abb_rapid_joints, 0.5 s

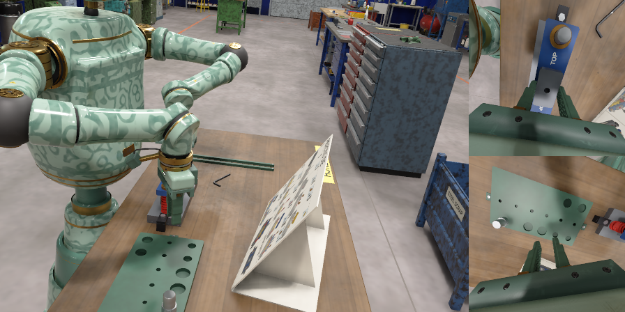R joints 92 55 -97 107 117 -99 38, 442 -274 164, 0 0 -100, -70 71 0, 23. L joints 92 14 -106 121 106 -91 59, 296 16 124, 1 -1 -100, 97 25 1, 40. Torso joints 420. Base. Camera 786 -957 663, -28 87 -42, 94 34 9
T_ROB_R: MoveAbsJ [92.1,55.4,-96.6,107.4,117.4,-99.5,38.3], vmax, fine, tool0;
T_ROB_R: g_MoveTo 23.5;
T_ROB_L: MoveAbsJ [92.1,14.4,-106.2,120.8,106.3,-91.0,59.3], vmax, fine, tool0;
T_ROB_L: g_MoveTo 39.9;
Set_torso [419.6];
Set_base [0.0,0.0,0.0];

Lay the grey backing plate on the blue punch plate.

T_ROB_L: MoveAbsJ [91.6,13.7,-106.3,119.8,106.0,-90.9,59.0], vmax, fine, tool0;
T_ROB_L: g_MoveTo 29.4;
